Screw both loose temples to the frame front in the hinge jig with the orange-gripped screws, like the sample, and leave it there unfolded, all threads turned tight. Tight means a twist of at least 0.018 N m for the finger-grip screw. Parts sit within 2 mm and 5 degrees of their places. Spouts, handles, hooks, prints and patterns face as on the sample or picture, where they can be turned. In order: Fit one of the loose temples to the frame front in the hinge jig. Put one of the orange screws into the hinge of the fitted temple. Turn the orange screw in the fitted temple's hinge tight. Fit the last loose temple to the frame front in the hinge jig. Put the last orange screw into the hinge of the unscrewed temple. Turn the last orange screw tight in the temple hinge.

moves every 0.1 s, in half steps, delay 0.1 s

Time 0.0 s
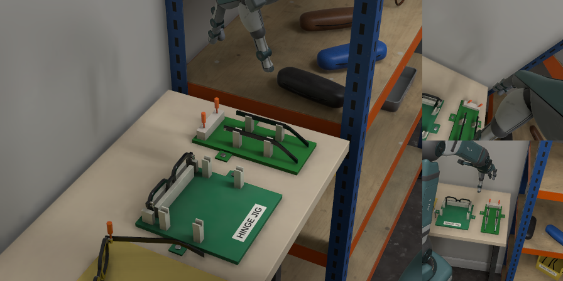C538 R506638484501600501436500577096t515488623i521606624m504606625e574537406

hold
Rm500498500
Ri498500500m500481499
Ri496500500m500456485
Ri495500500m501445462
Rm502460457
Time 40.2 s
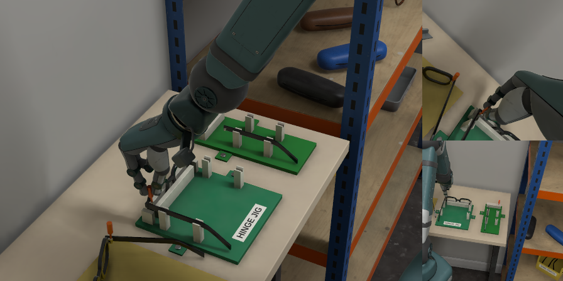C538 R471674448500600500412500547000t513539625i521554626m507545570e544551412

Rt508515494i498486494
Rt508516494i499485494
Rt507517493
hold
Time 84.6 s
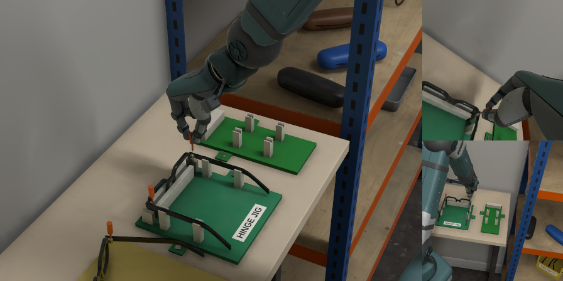C538 R486671475500600500426500567000t515538624i516556626m506545563e551550421

R500504500
R500506500
hold
R500504500
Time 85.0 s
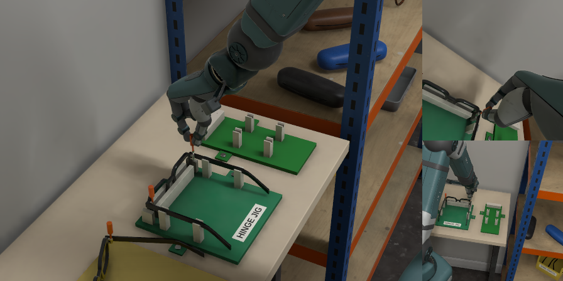C538 R486672475500600500426500567000t515538624i516556626m506545563e551551422

hold
hold
hold
R500500500t503513495i502487495
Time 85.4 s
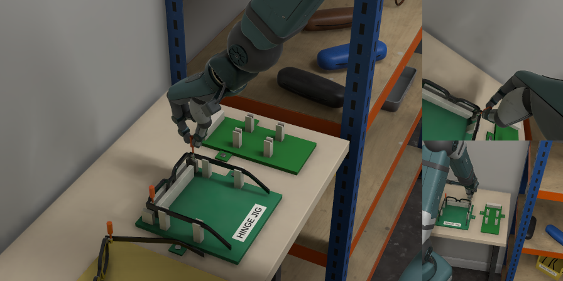C538 R486673475500600500426500567000t515538624i516556626m506545563e551551422

Rt503514495
R501502498i502486495
R501504498
R501504498
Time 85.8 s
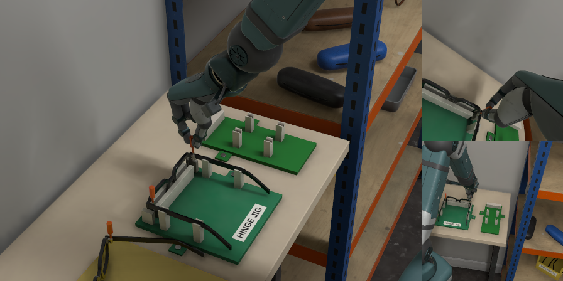C538 R486673475500600500426500567000t516539624i516556626m506545563e551551422

hold
hold
Rt501513495m500500501
Rt500501499i500499499m500500502
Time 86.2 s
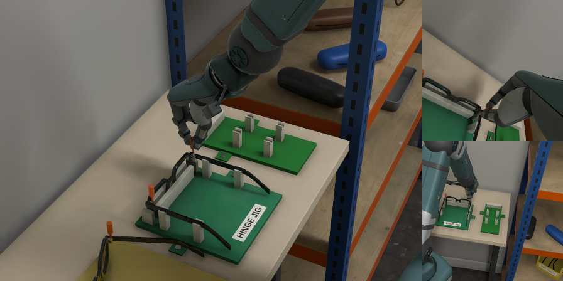C538 R486673475500600500426500567000t516539624i516556626m506545563e551551422

Rt500495500i500505500m500500503
Rt498496500i502504500
Rt494499500i506502500m500500502
Rt491502500i508498500
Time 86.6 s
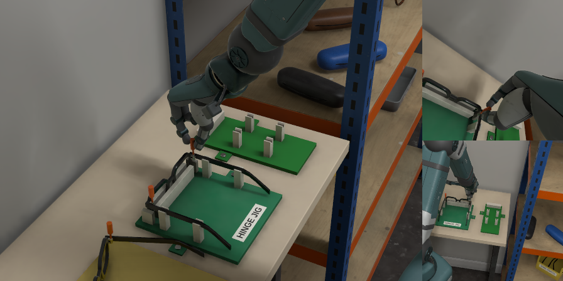C538 R486673475500600500426500567002t515535624i517559626m507545566e551551422

Rt492504500i507496500m500500502
Rt498506500i503495500
Rt505510499i498491498
Rt510514497i495486496m500500501
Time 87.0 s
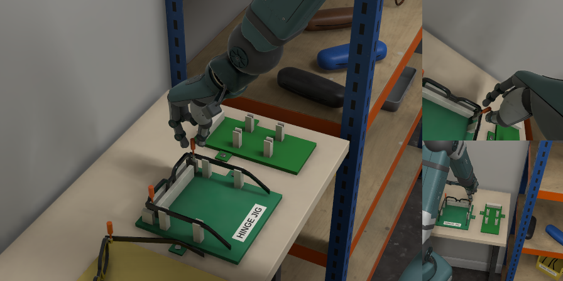C538 R486673475500600500426500567000t508541624i524554625m506545568e550551422

Rt513509498i496490497
hold
Rt512509497
Rt510511496i497489495m500500501
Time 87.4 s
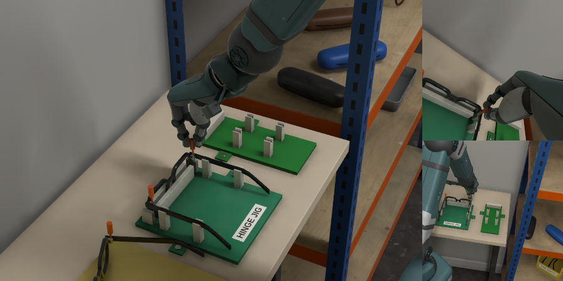C538 R486673475500600500426500567000t511540625i522554626m506545568e551551422

Rt510513495i497488494
Ri498487494
Rt509515494
Rt507516493i501485494
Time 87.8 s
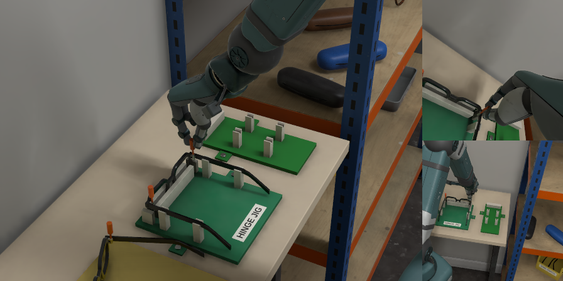C538 R486673475500600500426500567000t514539625i517555626m506545569e551551422

hold
Rt502500500i499500500
Rt502497500i500503500
Rt502495500i499505500
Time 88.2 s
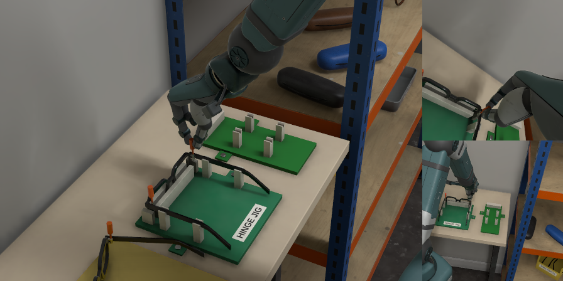C538 R486673475500600500426500567000t515537624i516557626m506545569e551551422

Rt500497500i500503500
Rt496499500i504502500
Rt492502500i508499500
R500500500t491504500i509496500
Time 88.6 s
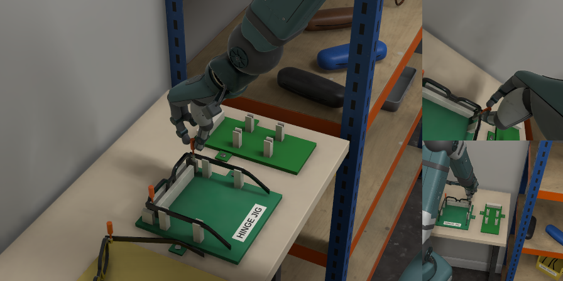C538 R486673475500600500426500567003t514535624i518560626m506545569e550551422

Rt494505500i505495500
Rt502508499i500492499
Rt509512497i496488496
Rt511514496i495486495
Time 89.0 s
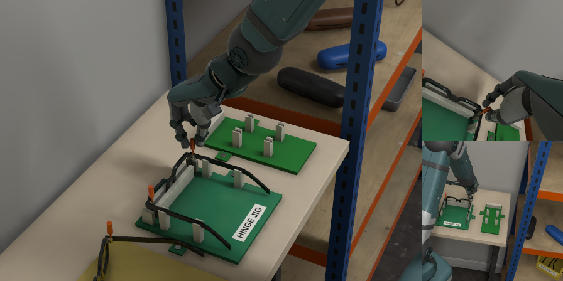C538 R486673475500600500426500567000t508541624i524553626m506545569e550551422

Rt512508498i496491497
Rt511508498
Rt511510497
Rt510512496i499488495
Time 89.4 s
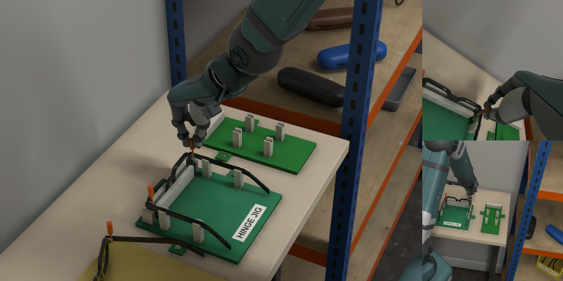C538 R486673475500600500426500567000t512540625i521555627m506545569e551551422

Rt509513495i499486494
Rt508514494i498485494
Rt508515494
hold
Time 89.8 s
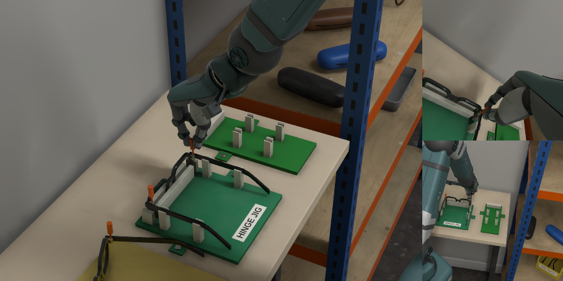C538 R486673475500600500426500567000t513539625i517555626m506545569e550551422

Rt506517493
Rt500499499i500501499
Rt499495499i500504499
hold
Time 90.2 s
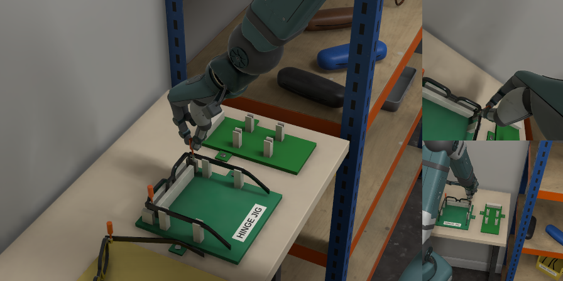C538 R486673475500600500426500567000t517537624i516558626m507545569e550551422

Rt496497500i502503500
Rt492500500i506500500
Rt490503500i508497500
Rt492504500i508496500
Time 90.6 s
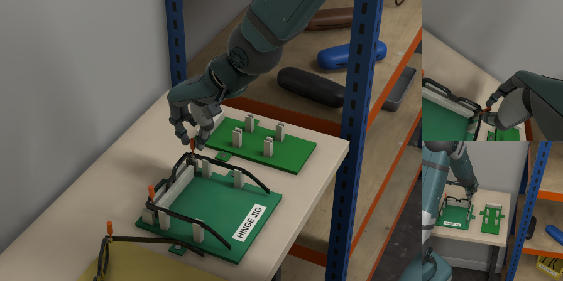C538 R486673475500600500426500567001t510535624i522559625m506545569e550551422

Rt498507500i502494500
Rt506511499i497489498
Rt511514497i495485495
Rt513509498i496490497
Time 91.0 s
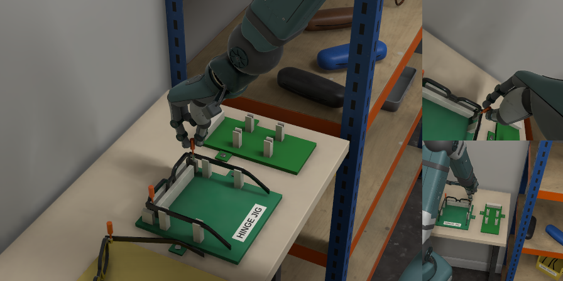C538 R486673475500600500426500567000t509542624i523553626m506545569e550551422

hold
Rt512509497
Rt511511496i498489495
Rt510513495i498487494
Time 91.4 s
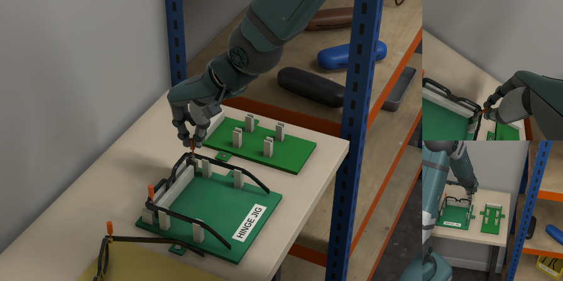C538 R486673475500600500426500567000t512540625i520555626m506545569e551551422

Rt510514494
Rt509515494i499486494
Rt508516494i501485494
Ri502484494
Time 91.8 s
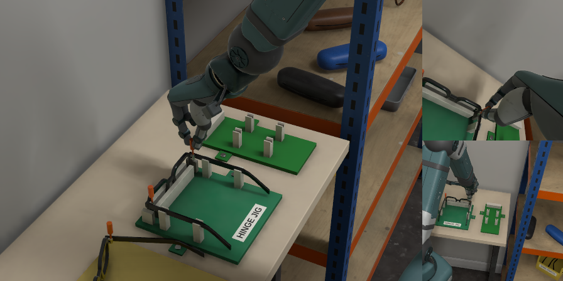C538 R486673475500600500426500567000t517539625i516556626m506545569e550551422

Rt500500499i500500499
Rt499497500i499503500
Rt500496500i499504500
Rt498497500i501503500
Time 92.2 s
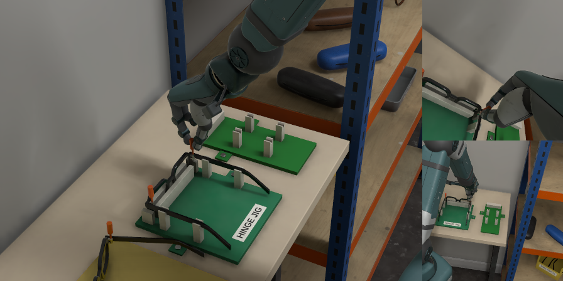C538 R486673475500600500426500567001t517536624i516559626m507545569e550551422

Rt495499500i505501500
Rt491502500i508498500
R500500500t491504500i508496500
Rt495506499i504495499
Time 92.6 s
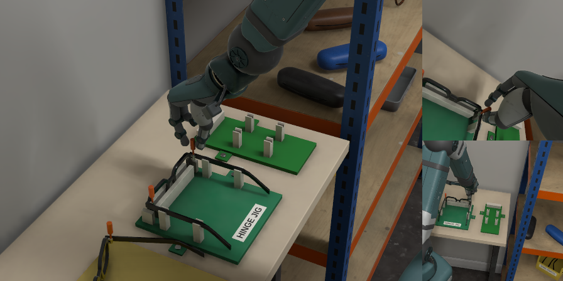C538 R486673475500600500426500567001t510536625i522559626m506545569e550551422

Rt503509498i499491498
Rt510513497i496487496
Rt511513497i495486496
Rt512508498i496491497
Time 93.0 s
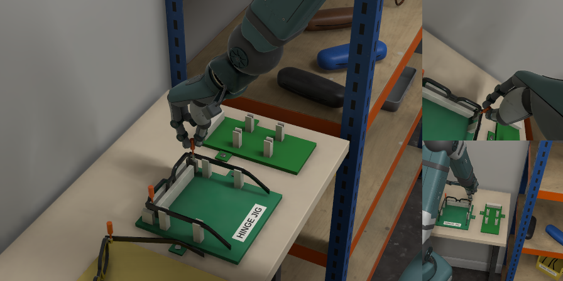C538 R486673475500600500426500567000t509542624i522553626m506545569e550551422

Rt512509497
hold
Rt511513495i499489495
Rt510514495i498487495
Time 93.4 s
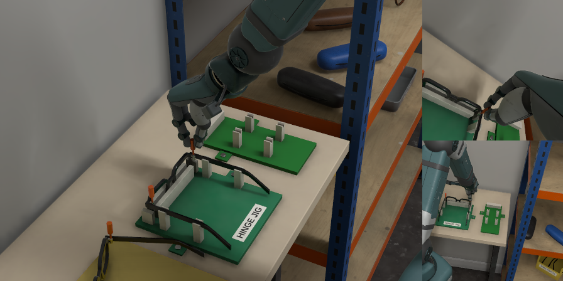C538 R486673475500600500426500567000t511540624i520554626m506545569e550551422

Rt510515494i499486494
Rt510516494
hold
hold
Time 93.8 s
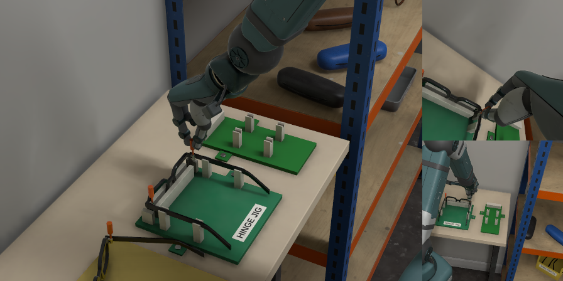C538 R486673475500600500426500567000t516539625i518556626m506545569e550551422

Rt500498499i498502499
Rt501495499i498505499
Rt500496500
Rt497498500i503502500
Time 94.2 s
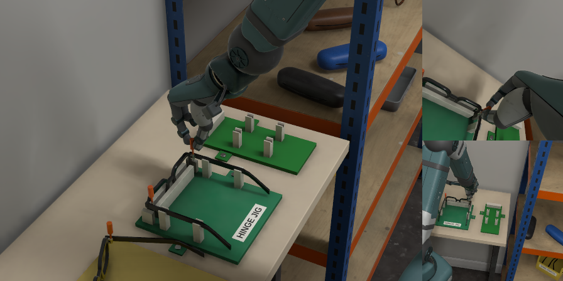C538 R486674475500600500426500567001t517536624i516559625m507545569e550551422

Rt492501500i507499500
Rt490504500i509497500
Rt493505500i506495500
Rt500507499i501493499
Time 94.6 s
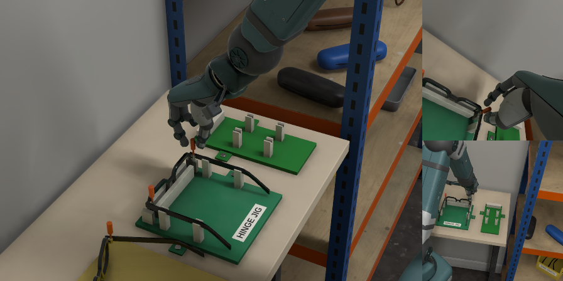C538 R486674475500600500426500567000t507537624i525557625m506545569e550551422

Rt507511498i496488497
Rt511514497i495486496
Rt512509498i496491497
hold
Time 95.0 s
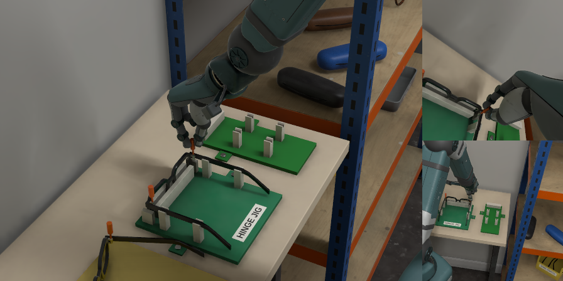C538 R486673475500600500426500567000t509541624i522553626m506545569e550551422

Rt512510497
Rt511512496i498489496
Rt510513495i498488495
Rt510514494i499486494
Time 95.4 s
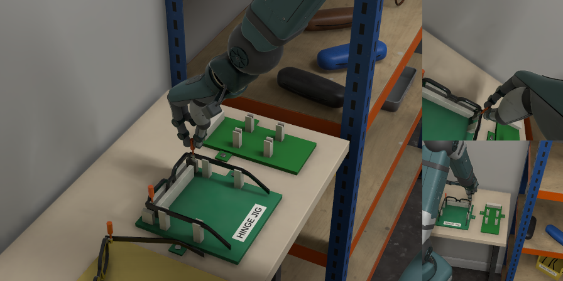C538 R486673475500600500426500567000t512539625i519555626m506545569e550551422

Rt509516494i500485494
Rt508517493
hold
Rt502500500i498501500
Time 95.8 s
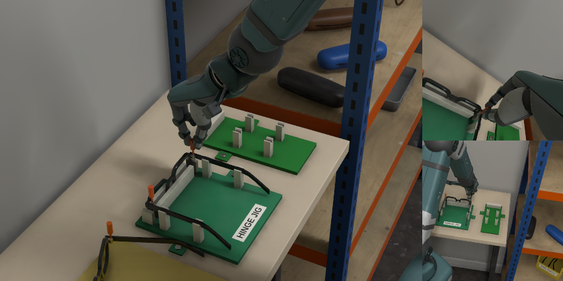C538 R486673475500600500426500567000t516539624i517556626m506545569e550551422

Rt501496500i499504500
Rt500496499i499504499
Rt498497499i502503499
Rt493499500i505501500
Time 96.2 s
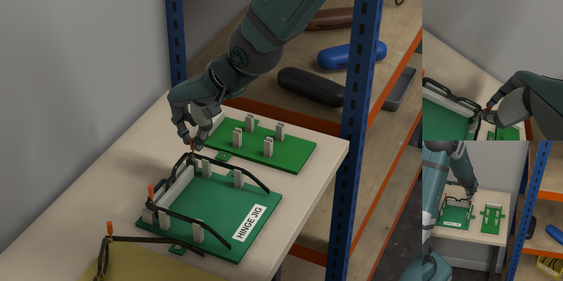C538 R486674475500600500426500567002t516535624i516559625m507545569e550551422

R500500500t491502500i508498500
Rt492504500i508496500
Rt497507500i503494500
Rt505510499i498490498
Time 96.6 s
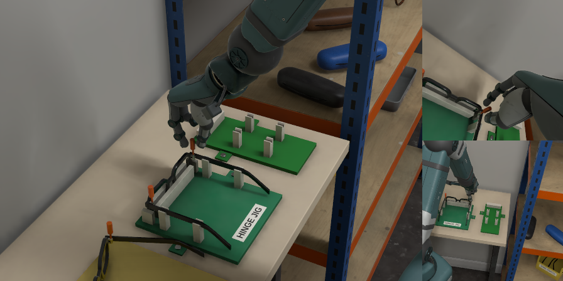C538 R486674475500600500426500567000t507538624i525556626m506545569e550551422

Rt510514497i495486496
Rt513509498i496490497
hold
Rt511510497
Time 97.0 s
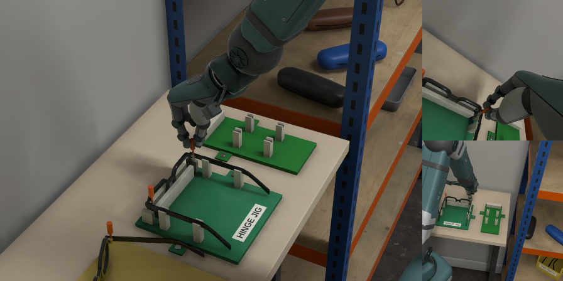C538 R486673475500600500426500567000t511541625i522554626m506545569e550551422

Ri498489495
Rt510512495i498487494
Rt510514494
Ri498486494
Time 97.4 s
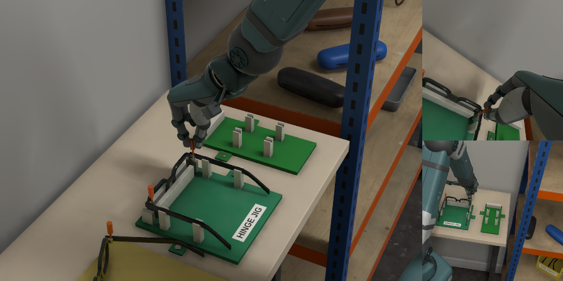C538 R486674475500600500426500567000t512540624i520554626m506545569e550551422

Rt509516494
Ri500485494
Rt504500500i499501500
Rt502498499i499503500
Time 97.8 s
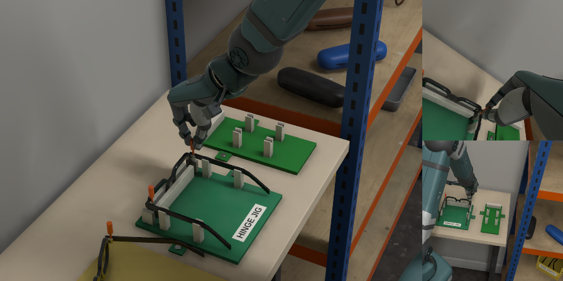C538 R486674475500600500426500567000t516538625i516556626m506545569e550551422

Rt501496499i499505500
Rt500497499i501503499
Rt496498500i504502500
Rt492501500i508499500
